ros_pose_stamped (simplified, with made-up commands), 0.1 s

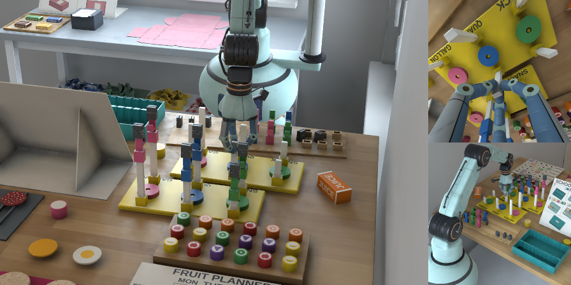R 581 84 105, 0 -2 -100, 89 45 -1, 6, tips 0 -13 146, 8 5 144, -10 5 145. Base. Camera 1990 338 862, -87 -19 -46, -22 98 1
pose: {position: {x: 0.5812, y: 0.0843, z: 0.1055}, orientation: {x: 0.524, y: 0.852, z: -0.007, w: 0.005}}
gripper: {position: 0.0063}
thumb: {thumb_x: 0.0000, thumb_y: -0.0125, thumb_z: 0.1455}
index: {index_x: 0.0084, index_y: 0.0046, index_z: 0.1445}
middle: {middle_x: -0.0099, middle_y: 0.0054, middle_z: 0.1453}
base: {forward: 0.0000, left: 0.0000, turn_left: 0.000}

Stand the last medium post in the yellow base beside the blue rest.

pose: {position: {x: 0.5812, y: 0.0843, z: 0.1035}, orientation: {x: 0.524, y: 0.852, z: -0.008, w: 0.004}}
gripper: {position: 0.0000}
thumb: {thumb_x: 0.0000, thumb_y: -0.0095, thumb_z: 0.1445}
index: {index_x: 0.0064, index_y: 0.0036, index_z: 0.1434}
middle: {middle_x: -0.0069, middle_y: 0.0024, middle_z: 0.1433}
base: {forward: -0.0001, left: 0.0001, turn_left: 0.000}
